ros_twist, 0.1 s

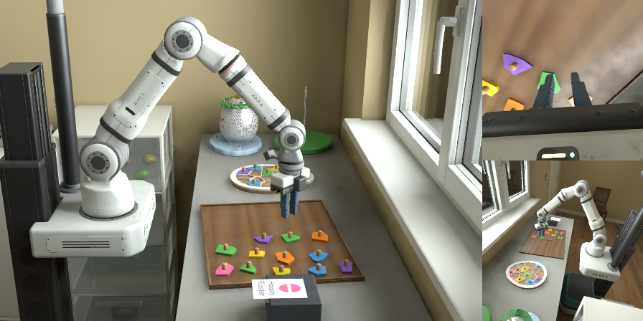R 568 -54 72, 0 1 -100, 72 69 0, 25. Camera 407 -1610 809, 2 94 -35, 100 -2 0

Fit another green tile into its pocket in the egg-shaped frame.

twist: {linear: {x: 0.000, y: -0.119, z: -0.038}, angular: {x: -0.03, y: 0.01, z: -0.19}}
gripper: {position: 0.025}
